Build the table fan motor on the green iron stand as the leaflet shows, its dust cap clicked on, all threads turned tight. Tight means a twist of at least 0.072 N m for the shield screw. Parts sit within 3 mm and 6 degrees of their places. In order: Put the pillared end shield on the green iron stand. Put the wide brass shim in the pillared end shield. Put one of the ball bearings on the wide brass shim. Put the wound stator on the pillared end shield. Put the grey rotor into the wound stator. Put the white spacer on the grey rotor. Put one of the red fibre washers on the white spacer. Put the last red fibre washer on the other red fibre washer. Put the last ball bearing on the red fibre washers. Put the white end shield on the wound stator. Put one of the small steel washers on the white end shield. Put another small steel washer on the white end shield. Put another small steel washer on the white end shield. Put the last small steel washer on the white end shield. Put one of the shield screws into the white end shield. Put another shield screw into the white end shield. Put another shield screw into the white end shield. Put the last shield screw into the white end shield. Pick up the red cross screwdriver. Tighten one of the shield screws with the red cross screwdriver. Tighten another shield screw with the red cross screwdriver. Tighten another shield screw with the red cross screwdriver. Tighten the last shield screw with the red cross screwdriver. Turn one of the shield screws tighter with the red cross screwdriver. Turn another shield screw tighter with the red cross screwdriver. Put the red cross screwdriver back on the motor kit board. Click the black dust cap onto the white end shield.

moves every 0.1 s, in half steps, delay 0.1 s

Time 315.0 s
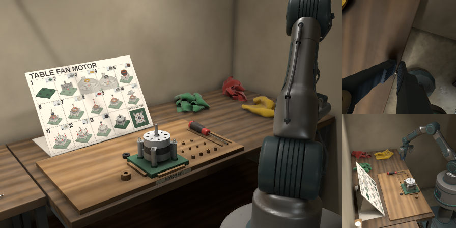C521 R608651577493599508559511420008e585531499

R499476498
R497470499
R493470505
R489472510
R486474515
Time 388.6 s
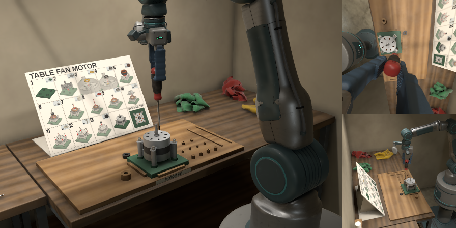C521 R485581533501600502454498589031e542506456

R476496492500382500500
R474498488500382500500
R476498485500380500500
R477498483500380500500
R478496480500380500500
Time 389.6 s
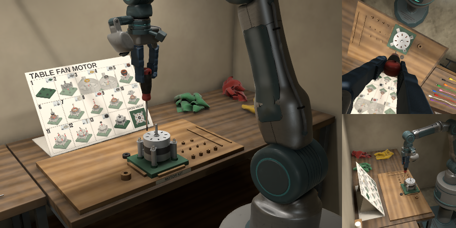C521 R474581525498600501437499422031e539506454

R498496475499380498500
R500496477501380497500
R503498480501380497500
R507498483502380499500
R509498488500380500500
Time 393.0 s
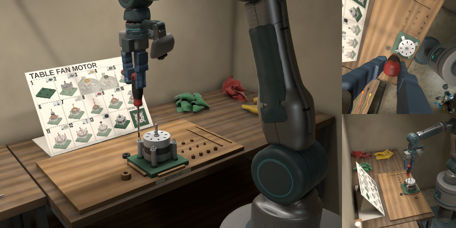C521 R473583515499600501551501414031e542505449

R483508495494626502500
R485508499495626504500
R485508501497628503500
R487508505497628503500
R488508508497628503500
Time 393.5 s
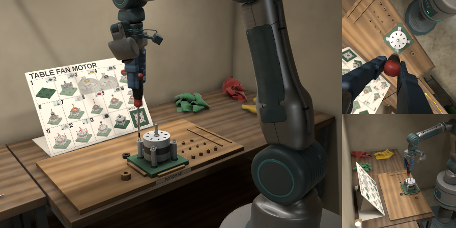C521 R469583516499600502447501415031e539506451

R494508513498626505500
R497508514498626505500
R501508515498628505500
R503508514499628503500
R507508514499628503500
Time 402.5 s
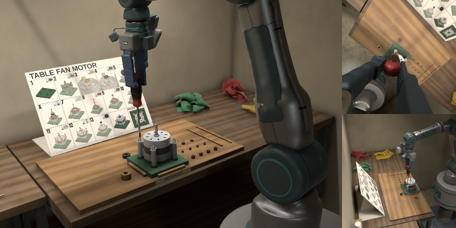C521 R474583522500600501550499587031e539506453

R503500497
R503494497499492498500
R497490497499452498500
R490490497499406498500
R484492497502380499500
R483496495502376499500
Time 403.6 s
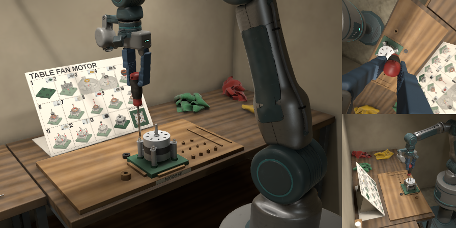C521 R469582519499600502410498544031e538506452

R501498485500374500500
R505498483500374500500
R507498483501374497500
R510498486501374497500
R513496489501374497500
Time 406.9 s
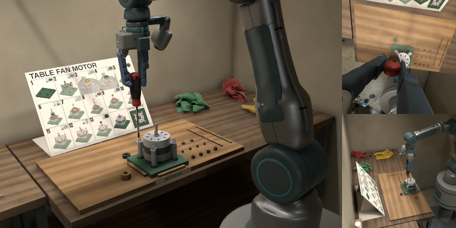C521 R475583521501600500590500543031e540506452

R504510482498620501500
R501510478498626501500
R494510479498626501500
R491510480496626501500
R488510485494628502500
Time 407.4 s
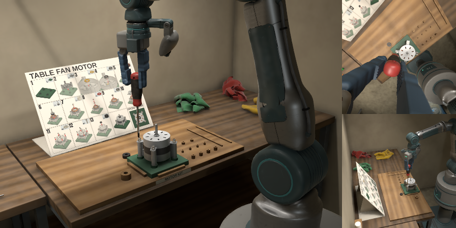C521 R475583517499600501589501454031e542505450

R485510488494628502500
R484510491494626502500
R483510493497626503500
R484510497497628503500
R484510504497628503500
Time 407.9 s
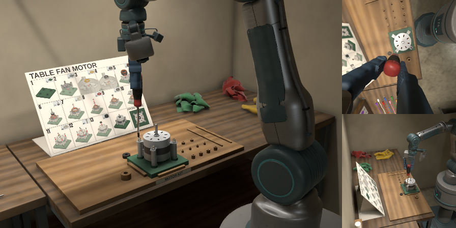C521 R471583515499600501499501400031e540505450

R486510507495626504500
R489510510498626505500
R493510511498628505500
R497510514499628504500
R499510515499626504500
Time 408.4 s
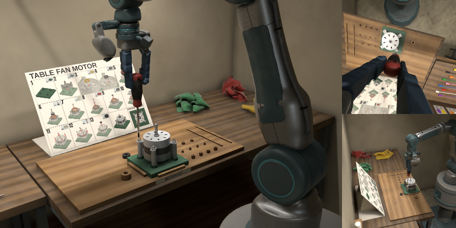C521 R468583517499600502410500455031e538506452

R504510516499626504500
R507510514499628504500
R511510513499628503500
R514510510499628503500
R515510507501626502500
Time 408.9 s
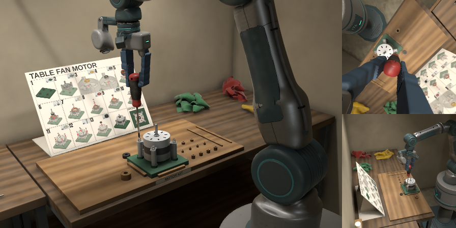C521 R468583521500600502420499560031e536507454

R518510502500626500500
R519510500500628500500
R520510497498628501500
R519510493498620501500
R513510493497578499500
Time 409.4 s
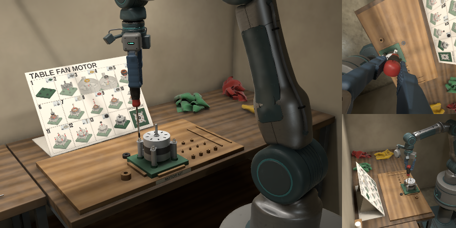C521 R472583523500600502517498599031e538506454

R506510494
R502510495499506498500
hold
hold
hold
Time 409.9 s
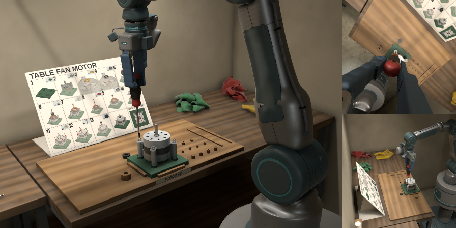C521 R473583522500600502549498587031e539506453

R503502497
R503496497497492499500
R497492497499452498500
R489490500499406498500
R485492499501380497500
R486496497502374499500
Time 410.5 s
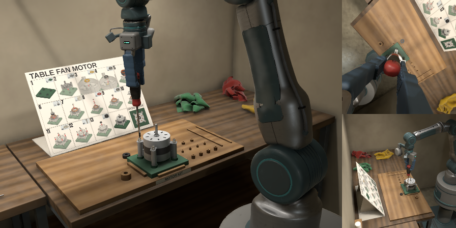C521 R472582522501600501509499600031e537507454

R488498491500374500500
R490496489500376500500
R491496486500376500500
R492498484500374500500
R498498482500374500500
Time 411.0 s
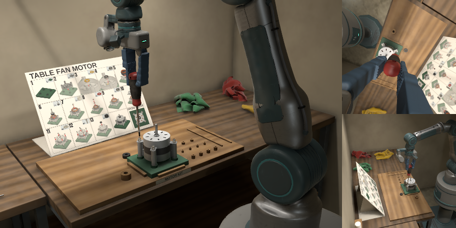C521 R469582520500600502422498563031e537506453

R500496483500374500500
R505496483500374500500
R507498485499374498500
R512498487501374497500
R515498488502374499500
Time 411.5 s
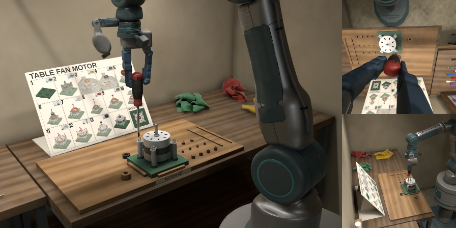C521 R469582516498600501409499459031e539506451

R516496490500374500500
R517498494499374498500
R518498498501374497500
R520498501501374497500
R518496504502374499500
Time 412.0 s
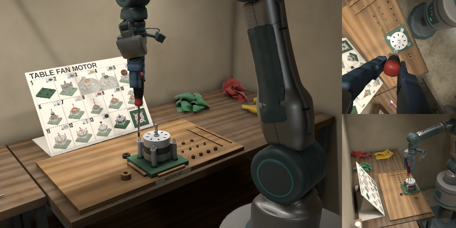C521 R472582515498600499496499400031e541505449

R516498509502374499500
R512498510502374499500
R511498513501374497500
R507496514501374497500
R504496516502374499500
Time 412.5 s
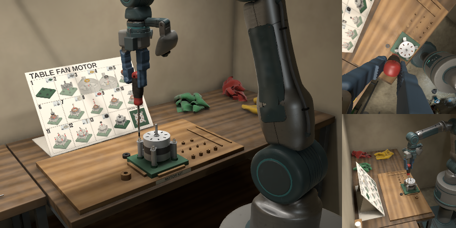C521 R475582517500600499587499451031e542505450

R499498515502374499500
R497498514502382499500
R496496508502424499500
R501496502501468502500
hold
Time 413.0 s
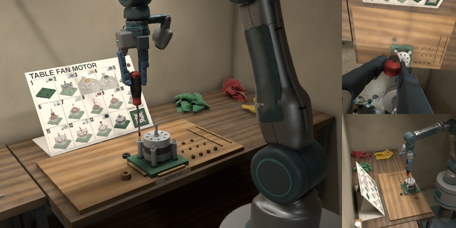C521 R475582521502600500589499545031e540506453

hold
hold
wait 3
R501500497
R501502497
R502508499
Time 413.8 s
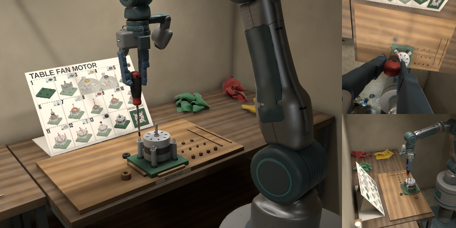C521 R475582521501600500588499547031e540506452

R502510499500508500500
R504508492500548500500
R507504485500594500500
R505504479498620501500
R501504478498626501500
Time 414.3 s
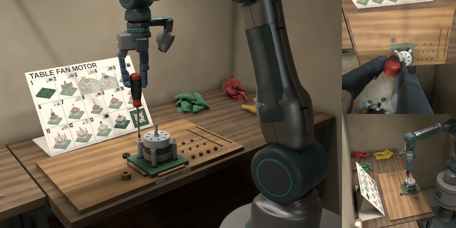C521 R475583520501600500598500518031e540505452

R495504481496626501500
R491504480496626501500
R488504483497628503500
R485504486497628503500
R482504492497626503500
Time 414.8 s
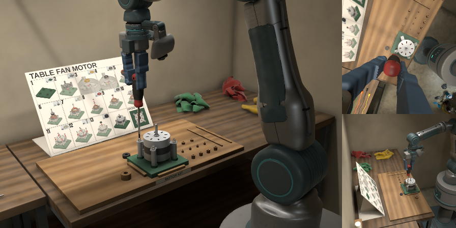C521 R474583515500600500561500421031e542505449

R482504496497626503500
R483504500499628504500
R484504504499628504500
R486504507499626504500
R488504513499626504500
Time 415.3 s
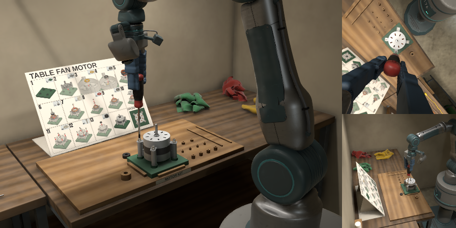C521 R470583515499600501456500410031e540505450

R492504513499628504500
R497502514501628502500
R501502515501626502500
R504502516501626502500
R507502514501628502500
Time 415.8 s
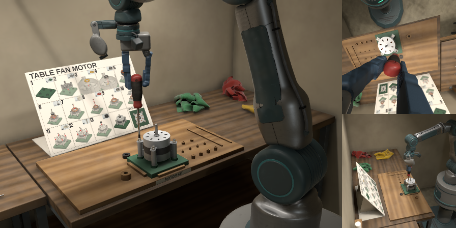C521 R468584519500600502400500498031e537506453

R511502513501628502500
R514502510501626502500
R518502508501626502500
R518502504501626502500
R520502501500628500500
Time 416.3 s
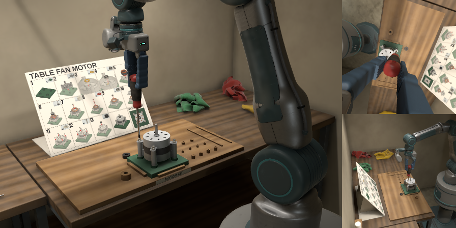C521 R470584522500600501453499588031e537507454

R518502496500628500500
R517502494500620500500
R511502494502578499500
hold
hold
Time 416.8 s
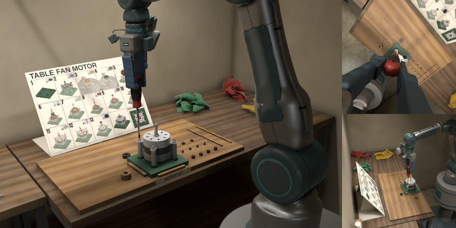C521 R474584522500600500547499588031e539506453

hold
R504502499500500500500
hold
hold
R501494497
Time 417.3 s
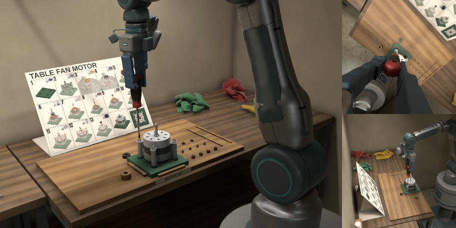C521 R474584522501600500549500587031e539506453

R501488497502492499500
R496484499502452499500
R492488501502406499500
R487494500499380498500
R485496499500376500500
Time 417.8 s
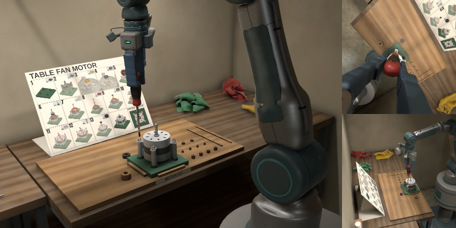C521 R473582522501600501520498598031e539506453

R485496495500374500500
R488498491502374499500
R492498488502374499500
R493498486500376500500
R496496484500374500500
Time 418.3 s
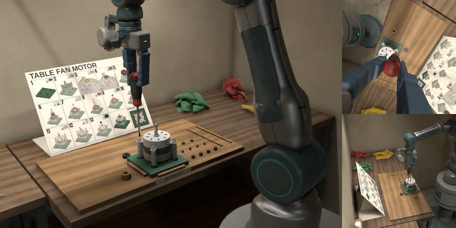C521 R469582521500600503422498562031e537506453

R498496484500374500500
R503496484500374500500
R505498485499374498500
R510498486501374497500
R510498488501374497500
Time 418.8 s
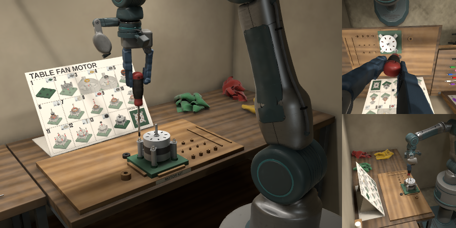C521 R469582517498600501409499459031e539506451

R513496489500374500500
R516498492499374498500
R518498496501374497500
R517498500501374497500
R516496503502374499500
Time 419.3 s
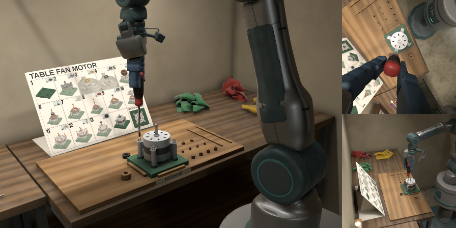C521 R472582515498600500496499400031e541505450

R515496507500374500500
R513496508502374499500
R510498511501374497500
R507498513501374497500
R505498515502374499500
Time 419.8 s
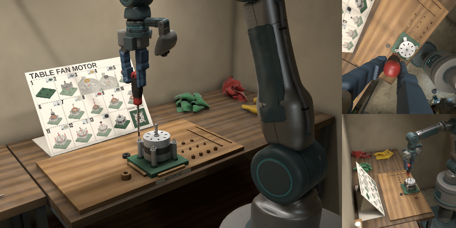C521 R475582517500600499587500451031e541505450

R501498515502374499500
R500496511502382499500
R498496507502424499500
R501496502501468502500
hold
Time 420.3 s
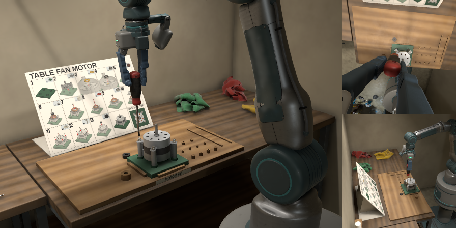C521 R475582520502600500589499546031e540506452

hold
R502498499
R502498499500500500500
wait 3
R502500499
R502504499
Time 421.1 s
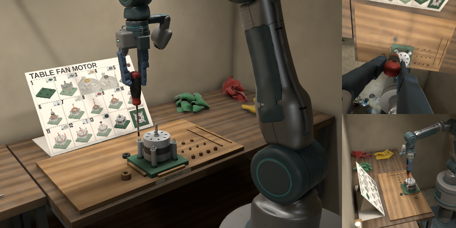C521 R475582520501600500588499547031e540506452

R501508497
R503510497500508500500
R504508492500548500500
R505508485498594501500
R502508482498620501500
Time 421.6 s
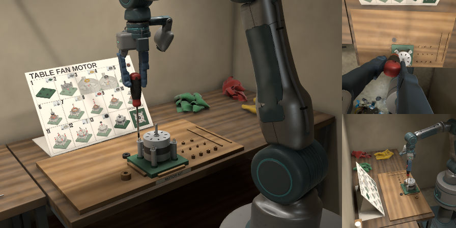C521 R475583520500600500596500528031e540506452

R500508481498626501500
R496508482498626501500
R492508484496628501500
R490508484496628501500
R487508488496628501500
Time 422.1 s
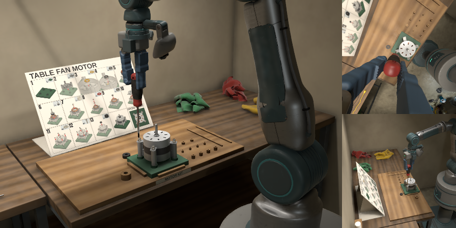C521 R474583516499600500569501428031e541505450

R486508490496626501500
R485508495496626501500
R485508499497626503500
R486508503497628503500
R487508507495628504500
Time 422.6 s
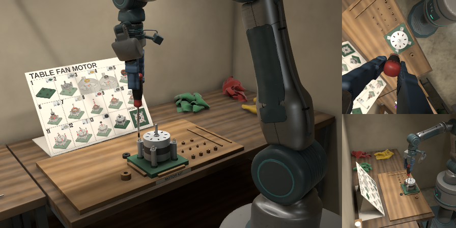C521 R470583515499600502467501406031e540505450

R491508510497628503500
R494508513497628503500
R497508514497626503500
R501508515497626503500
R505508513499628503500
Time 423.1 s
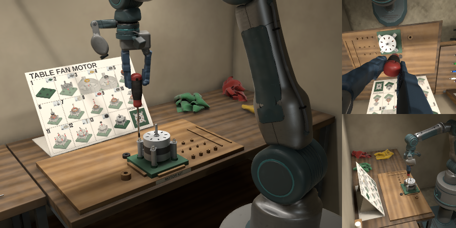C521 R468583519499600502400499497031e537507453

R508508512501628502500
R511508513499628503500
R514508510499628503500
R517508507498628501500
R518508502500626500500
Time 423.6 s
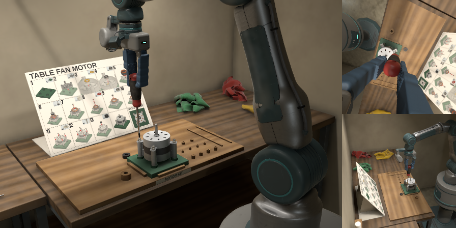C521 R470583522500600502444498583031e537507454

R519508500498626501500
R519510495498628501500
R519510493497620499500
R513510493497578499500
R507508495497532499500
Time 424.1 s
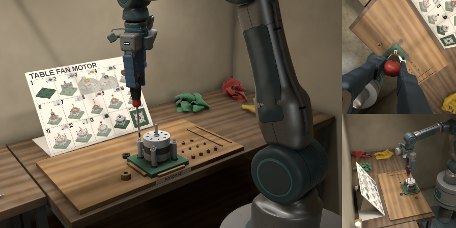C521 R473583522500600502544499590031e539506453

hold
hold
R502500495
R502494495499492498500
R497490497499452498500
R492490501499406498500
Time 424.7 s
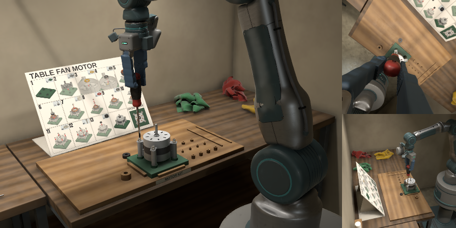C521 R474583522501600501545499589031e539506453

R487492500501380497500
R487496498502376499500
R487496492500376500500
R488498491500376500500
R490498489500374500500
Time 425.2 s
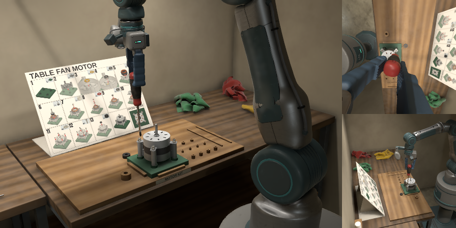C521 R470582522501600502456499590031e537507454

R493498486500374500500
R496496484500374500500
R498496484500374500500
R503496484500374500500
R505498483500374500500
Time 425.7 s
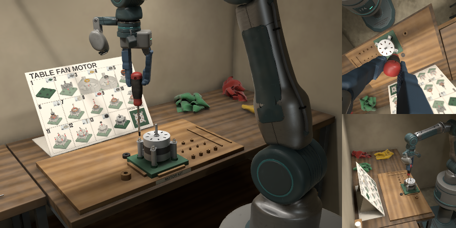C521 R468582519499600502400498502031e538506452

R510498486501374497500
R512498487501374497500
R514496491501374497500
R516496492500374500500
R518498496499374498500
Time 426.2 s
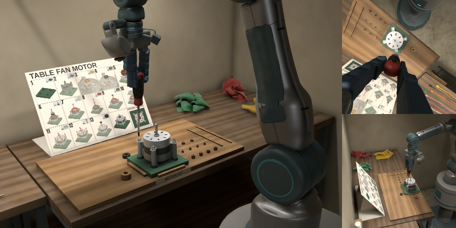C521 R470582516498600501453500412031e540505450

R518498498501374497500
R516498503501374497500
R515496505502374499500
R514498510502374499500
R512498510502374499500
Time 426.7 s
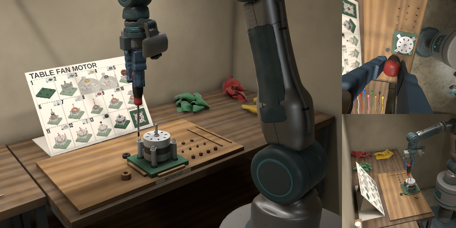C521 R474582516499600499558499418031e541505450

R508498512501374497500
R505496513501374497500
R501498515502374499500
R498496513500382500500
R498496507500424500500
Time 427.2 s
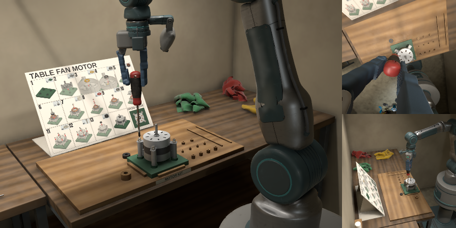C521 R475582519501600499599499515031e540505452

R501496502501468502500
hold
hold
hold
hold
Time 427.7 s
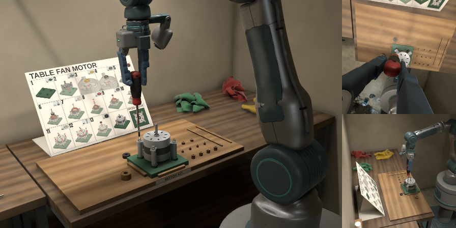C521 R475582520501600500588500547031e540506452

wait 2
R501502502
R498506507
R500512506
R501512502500508500500
R506510492500548500500
